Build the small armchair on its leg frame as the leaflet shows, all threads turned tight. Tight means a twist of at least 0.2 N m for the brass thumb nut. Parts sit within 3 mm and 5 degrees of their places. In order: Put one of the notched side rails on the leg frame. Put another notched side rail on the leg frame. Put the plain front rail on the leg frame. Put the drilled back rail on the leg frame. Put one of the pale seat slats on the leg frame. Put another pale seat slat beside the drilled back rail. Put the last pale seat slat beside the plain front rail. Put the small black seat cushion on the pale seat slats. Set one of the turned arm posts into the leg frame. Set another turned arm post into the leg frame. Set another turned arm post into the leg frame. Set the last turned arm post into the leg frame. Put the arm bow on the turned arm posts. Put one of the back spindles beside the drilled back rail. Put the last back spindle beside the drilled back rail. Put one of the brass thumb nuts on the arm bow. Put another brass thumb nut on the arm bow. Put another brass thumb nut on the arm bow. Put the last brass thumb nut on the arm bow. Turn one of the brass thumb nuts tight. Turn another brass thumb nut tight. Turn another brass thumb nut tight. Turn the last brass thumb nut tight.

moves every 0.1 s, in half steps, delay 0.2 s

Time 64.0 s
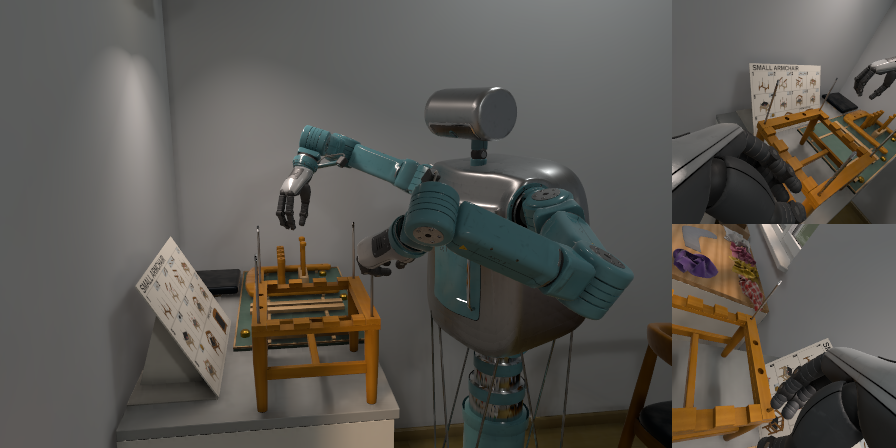C513 R475576586501600500444500417029t515525625i523568625m506569625e506540676 L523569477534557575594475477008t515465624i524442625m506441625e593567446

R503590528500462500500e511536520
R503592528500462500500
R503592528500460502500
R502594526500460502500
R503600520500462500500
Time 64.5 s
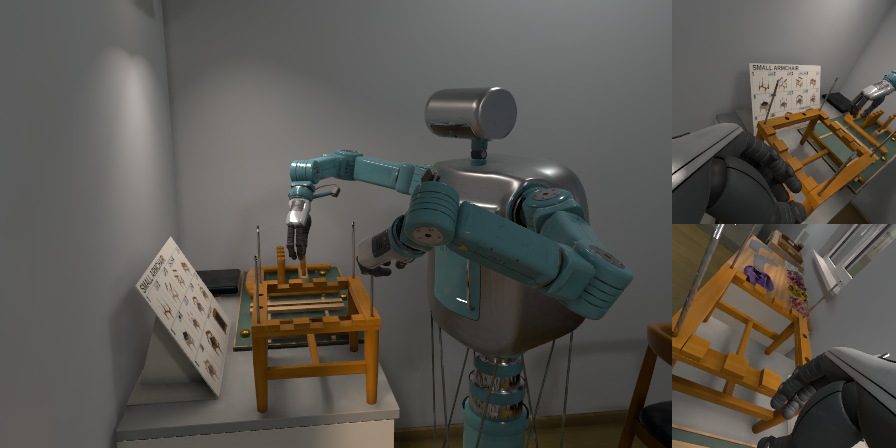C513 R476598595501600500476500403029t515525625i523568625m506569625e509551684 L523569477534557575594475477008t515465624i524442625m506441625e593567446

R504608509500466500500
R506610492500474502500e478532474
R506608474500484502500e471530464
R504594466500492500500e469532458
R504576466500496500500
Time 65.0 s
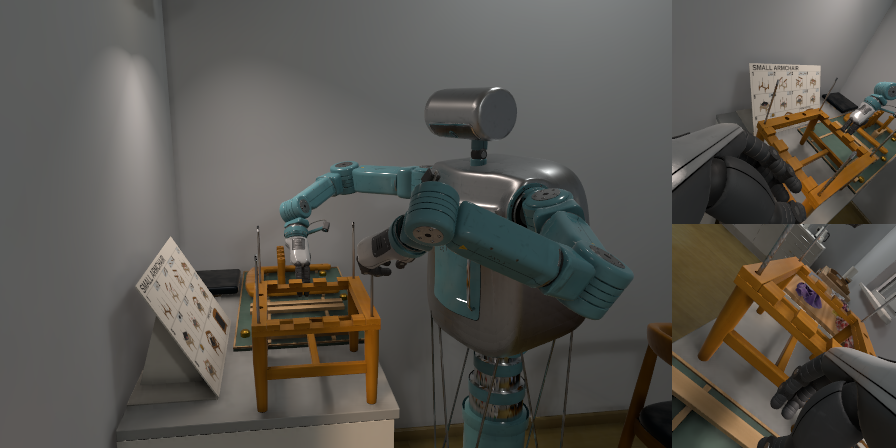C513 R477625598500600500507500400029t515525625i523568625m506569625e507561682 L523569477534557575594475477008t515465624i524442625m506441625e593567446

R503550477
R502522489
hold
hold
R500514500
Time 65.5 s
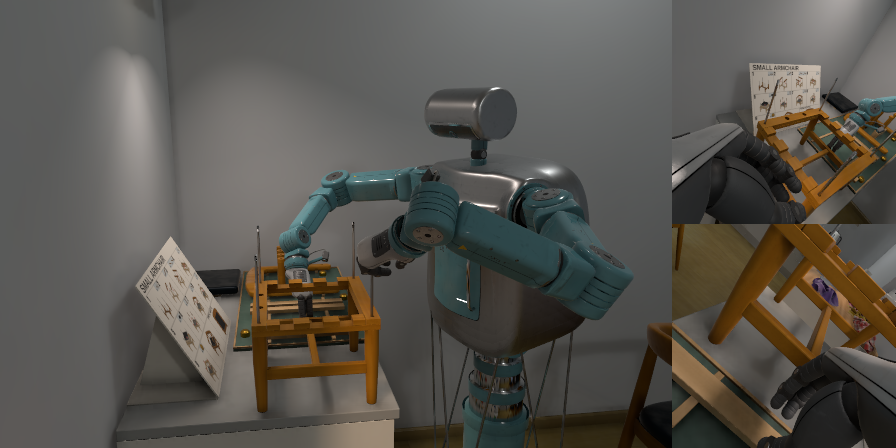C513 R478643592500600500512500401029t515525625i523568625m506569625e502567674 L523569477534557575594475477008t515465624i524442625m506441625e593567446

R498528500
R500534500
R500532500
R500520498
hold
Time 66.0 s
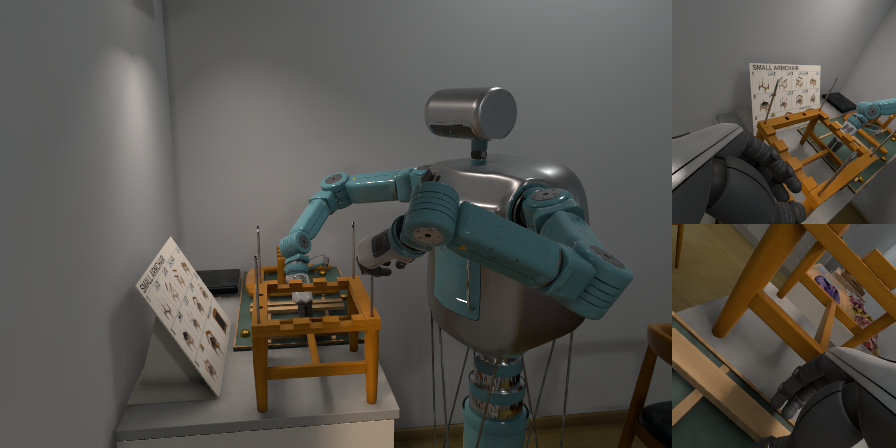C513 R478647592500600500511500401029t515525625i523568625m506569625e501569673 L523569477534557575594475477008t515465624i524442625m506441625e593567446

hold
Rt500505500i500497500m500497500
Rt500507500i500495500m500495500
Ri500495500m500495500
Rt500502500i500499500m500499500
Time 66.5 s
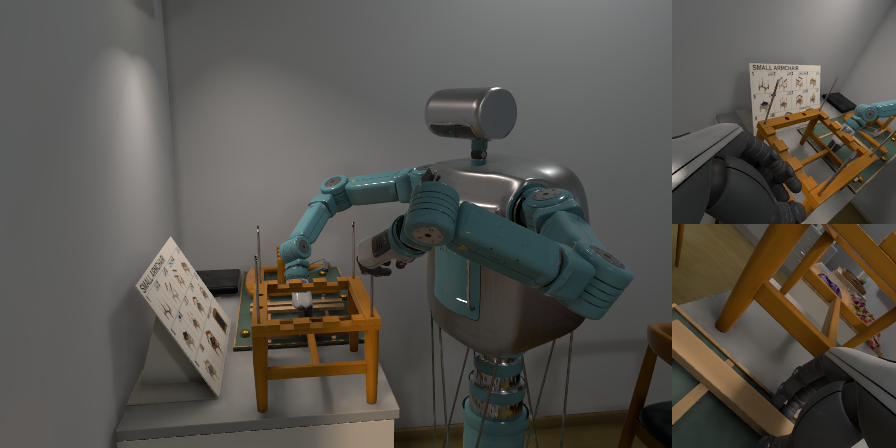C513 R478650591500600500511500401025t515527625i523567626m506567625e501571672 L523569477534557575594475477008t515465624i524442625m506441625e593567446

Rt501509497i500496498m500497498
Rt502516495i499493498m500494497
Rt502520493i499491497m500491496
hold
Ri499490497
hold
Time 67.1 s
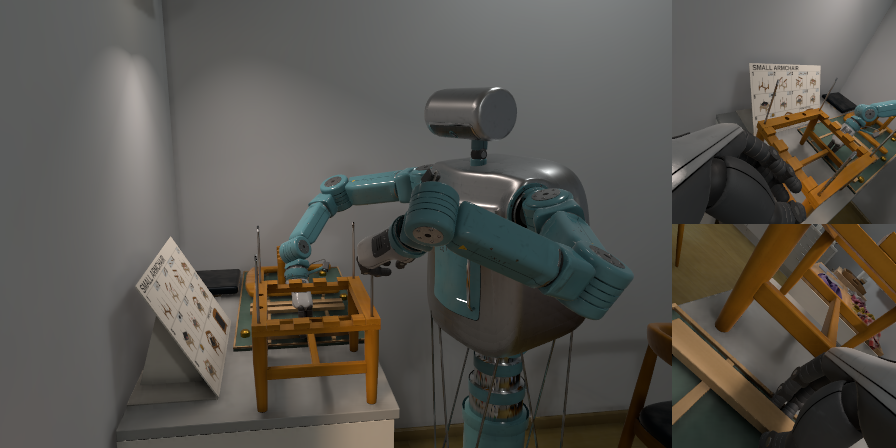C513 R478650591500600500511500401021t515530624i524566625m507566625e501571672 L523569477534557575594475477008t515465624i524442625m506441625e593567446

hold
R499474506
R499444513
R498416517e513458528
R499402521
R499394521500500500500
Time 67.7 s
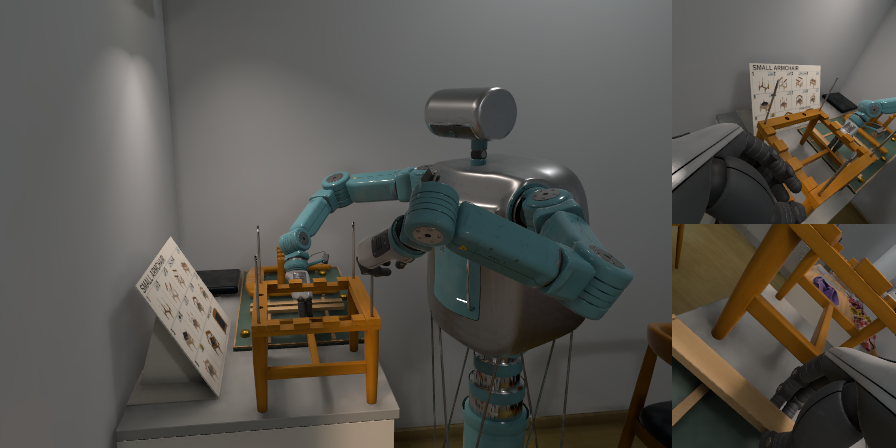C513 R478642593500600500511500401021t515530624i524566625m507566625e502568675 L523569477534557575594475477008t515465624i524442625m506441625e593567446

R499392521
R498392519500502500500
R497392515502506500500e517460519
R500392508501512498500
R499392504501516498500
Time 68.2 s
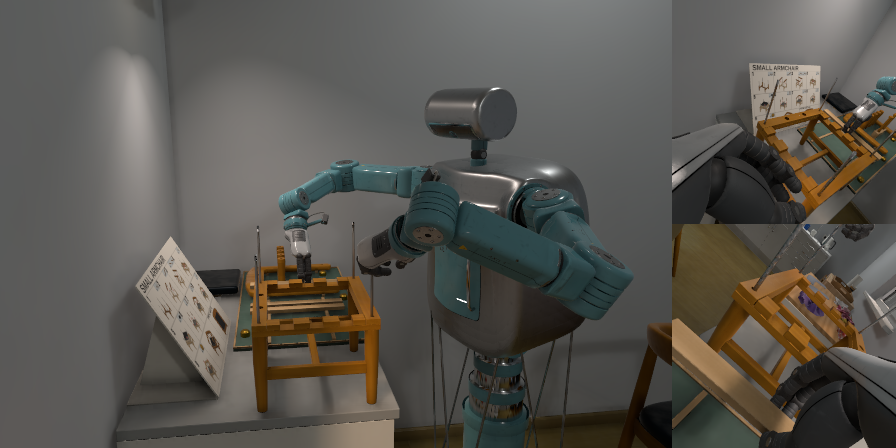C513 R477614598499600500510500401021t515530624i524566625m507566625e507558683 L523569477534557575594475477008t515465624i524442625m506441625e593567446

R501392498503520497500
R500392492503526497500
R501394485503530497500
R501398479503534497500e496450482
R502404475505536495500
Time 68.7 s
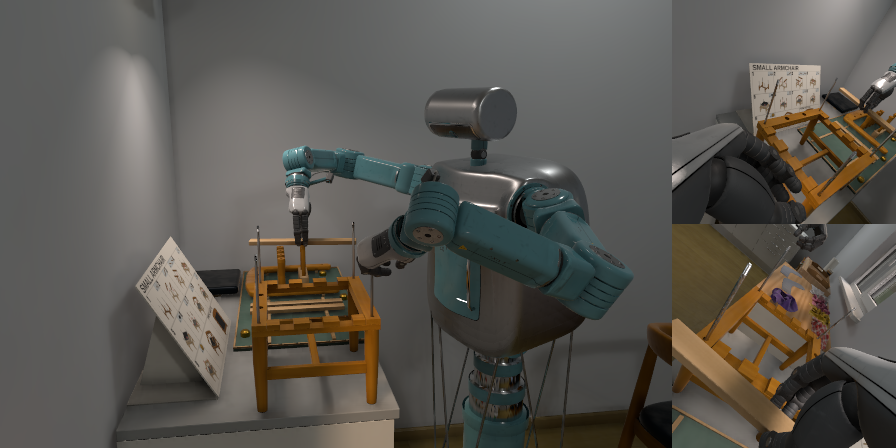C513 R477586598501600502492502400021t515530624i524566625m507566625e509549684 L523569477534557575594475477008t515465624i524442625m506441625e593567446

R501410469505538495500
R497422462503538497500
R495432454503538497500
R495444444503538497500
R492458432503538497500e486444433
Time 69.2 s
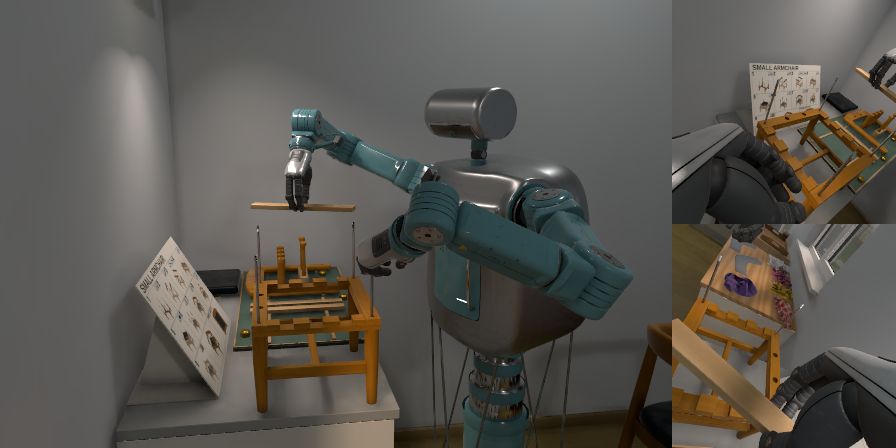C513 R477562590506600504460506409021t515530624i524566625m507566625e507536676 L523569477534557575594475477008t515465624i524442625m506441625e593567446

R489476420503536497500e485446421
R486494415503536497500e484456413
R486516415503538497500e484468413
R487532421503538497500e487478417
R487546429503536497500e490486422
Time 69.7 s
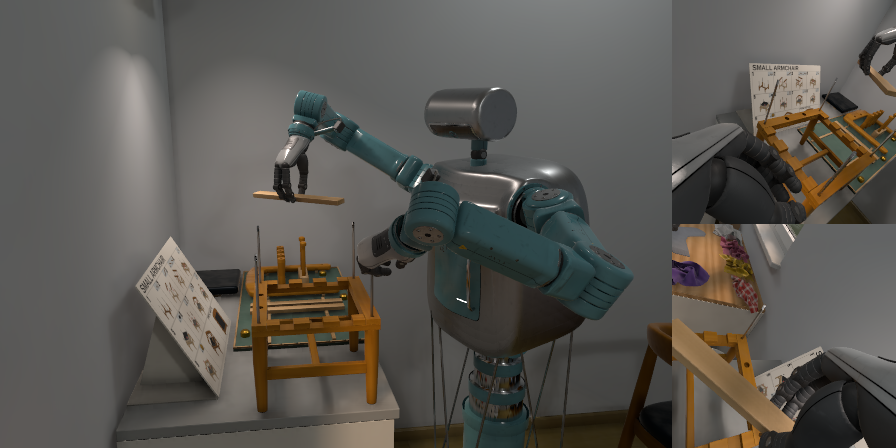C513 R475555571511599506432511427021t515530624i524566625m507566625e503523657 L523569477534557575594475477008t515465624i524442625m506441625e593567446

R487558437503536497500
R489570443503538497500
R492578448503538497500
R493582452503536497500
R491586455503536497500
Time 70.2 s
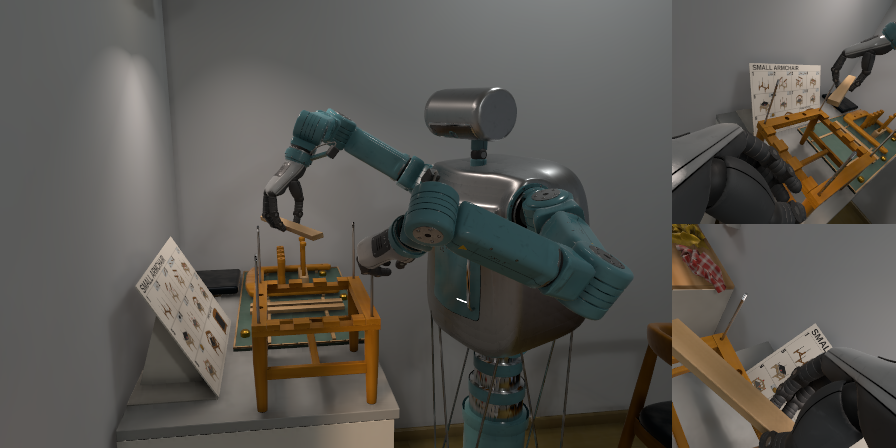C513 R472568555515599505414516452021t515530624i524566625m507566625e500520637 L523569477534557575594475477008t515465624i524442625m506441625e593567446

R492590457503536497500e495526427
R493588461503534497500e498528433
R496576472502524500500
R498566484500514500500
R498552492500506500500
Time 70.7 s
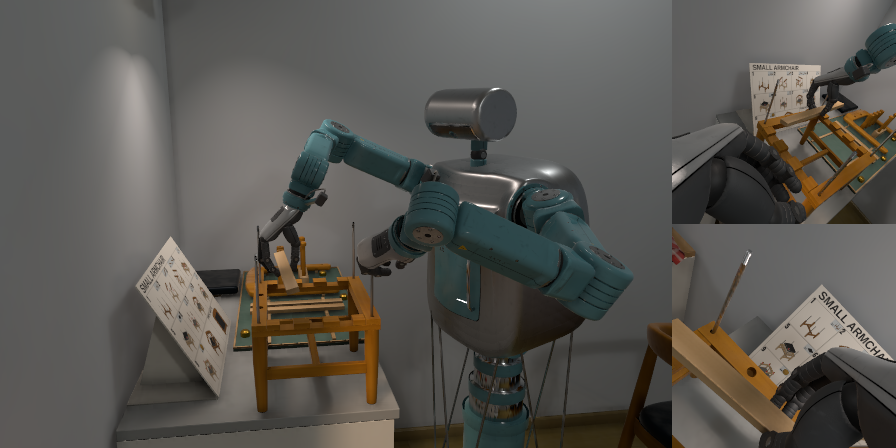C513 R470592542520598503403521485021t515530624i524566625m507566625e498527618 L523569477534557575594475477008t515465624i524442625m506441625e593567446

R500540498
R500522500
Rt503518495i498490497m499491497
hold
hold
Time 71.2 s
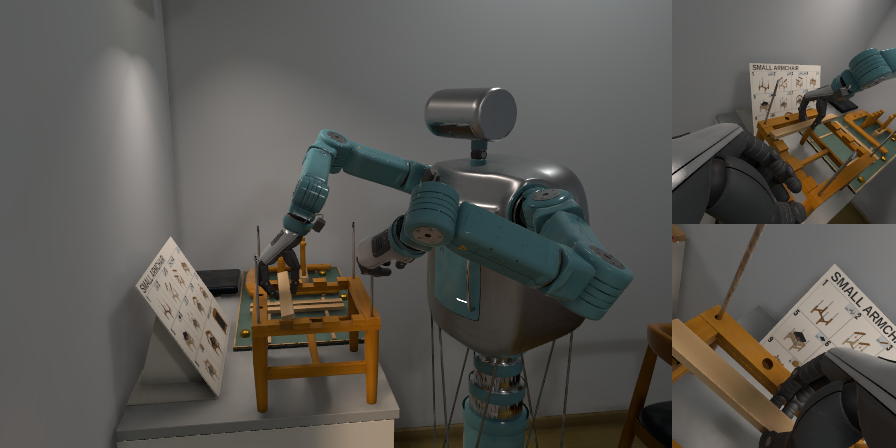C513 R470603541520598503403521489021t515530624i524566625m507566625e496533613 L523569477534557575594475477008t515465624i524442625m506441625e593567446

R500502500500502498500
R502506500499504494500
R502510500
R500512500
R496510499
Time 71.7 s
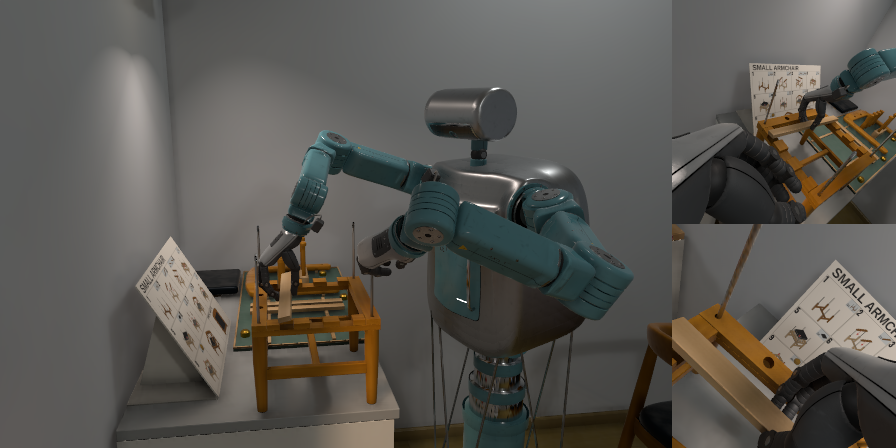C513 R470604541523597502403523490021t516530625i523566625m506565625e496534613 L523569477534557575594475477008t515465624i524442625m506441625e593567446

R494506499500500502500t501518494
R496510501499500513500
R502512501498500525500
R508516500499500529500e500498502
R508522500498500525500
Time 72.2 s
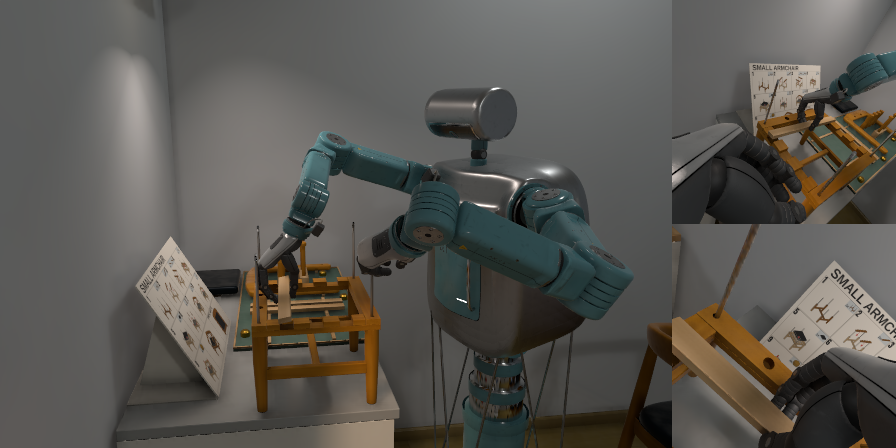C513 R469605541517599501402517490021t515529624i523564625m506564625e496534613 L523569477534557575594475477008t515465624i524442625m506441625e593567446

hold
hold
hold
R500498502503500495500
R500488502502498491500
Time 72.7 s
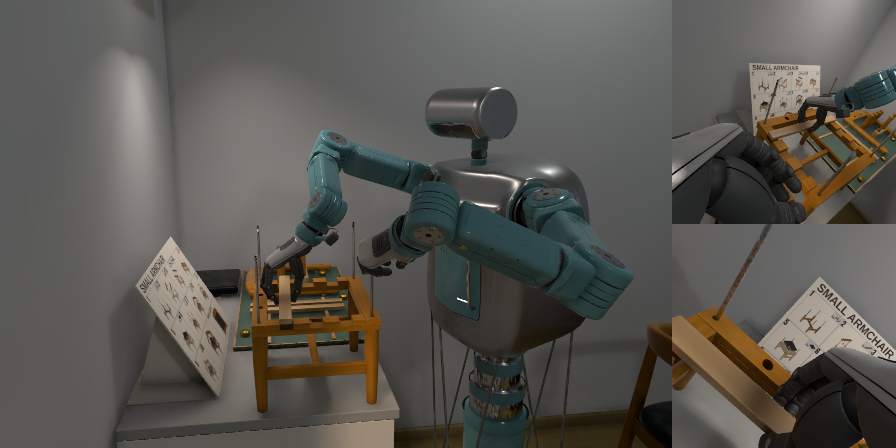C513 R470607541502600499400502490021t515529624i523564625m506564625e496533613 L523569477534557575594475477008t515465624i524442625m506441625e593567446

R498488500504498481500
R498492499503498470500
R498498499503500470500
R498500499501500477500
hold
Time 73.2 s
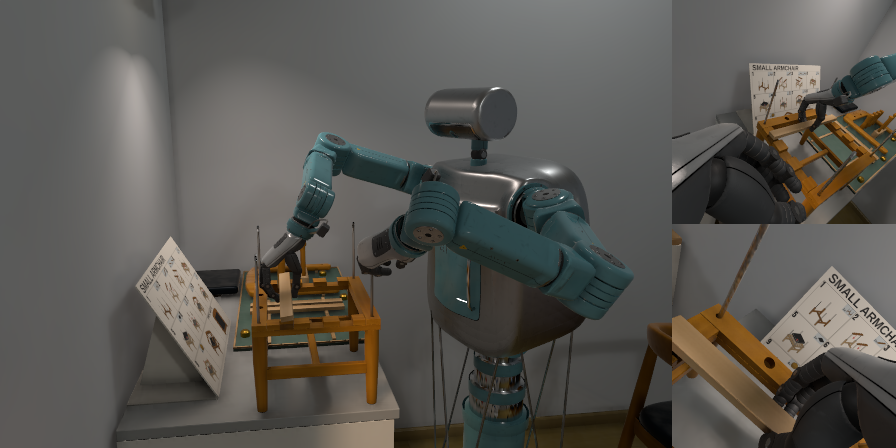C513 R470605541519598502402519489021t515529624i523565625m506565625e495535614 L523569477534557575594475477008t515465624i524442625m506441625e593567446

hold
R500498500500500500500
hold
R500500500
hold
R500500500501498498500
R500504502
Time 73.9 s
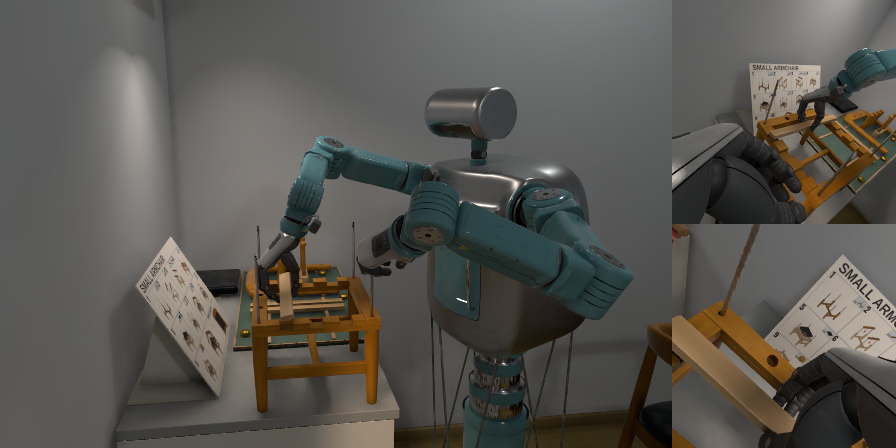C513 R471605540526597502404526489021t515529624i523565625m506565625e495537614 L523569477534557575594475477008t515465624i524442625m506441625e593567446

R500510500
R496512501
R492508500
R494506499499500506500
R500508500498500519500t501519494
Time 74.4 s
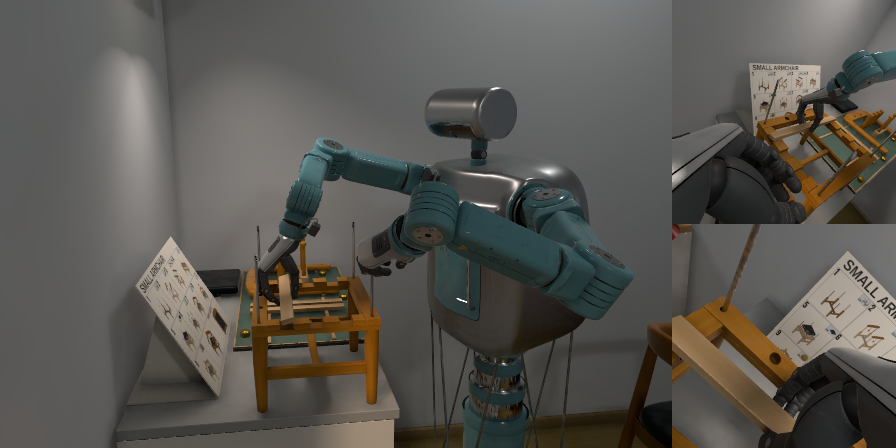C513 R470607541527596503404527489021t515529624i523565625m506565625e494538613 L523569477534557575594475477008t515465624i524442625m506441625e593567446

R504512501496500528500
R504514501496500528500e506482499
R504512501498500519500
R502512501500500508500
R502512500
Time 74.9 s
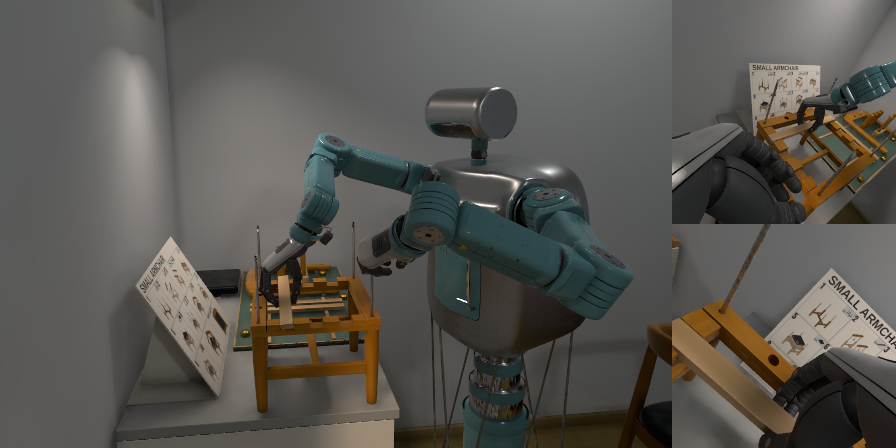C513 R470608541509600500401509488021t515529624i523564625m506564625e495536613 L523569477534557575594475477008t515465624i524442625m506441625e593567446

hold
Ri500492498
R500508500
R500496502501500496500
R500482500500500492500
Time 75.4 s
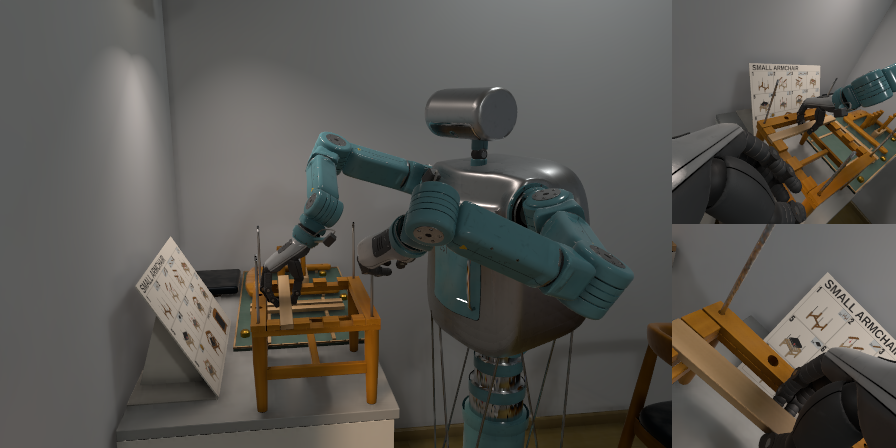C513 R470608541506600500401506488021t515529624i524564625m506564625e496535613 L523569477534557575594475477008t515465624i524442625m506441625e593567446

R500478500498500484500t500505499i499495499
R500488500496500476500t499500501i499495499m500499500
R498496500496500474500t499497502
R498498500497500480500t499495502i500500501m500501501
R500498500500500490500t501498501i501503502m500502502
